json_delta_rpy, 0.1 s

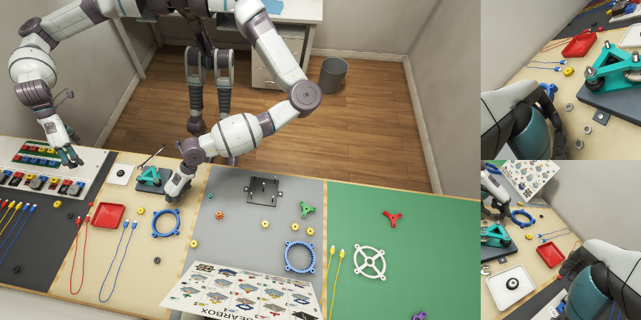R 651 -333 173, 0 -1 -100, 88 47 -1, 84, tips 21 6 153, 30 110 154, 6 110 155. L 701 76 10, -1 0 -100, -87 50 1, 5, tips 24 -39 134, 27 -73 136, 9 -56 79. Base. Camera 1069 439 984, -51 -13 -85, -18 98 -4

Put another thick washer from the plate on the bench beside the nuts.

{"right": {"grip": 0.70}, "left": {"position": {"x": -0.9, "y": 0.3, "z": -1.6}, "grip": 0.00}}
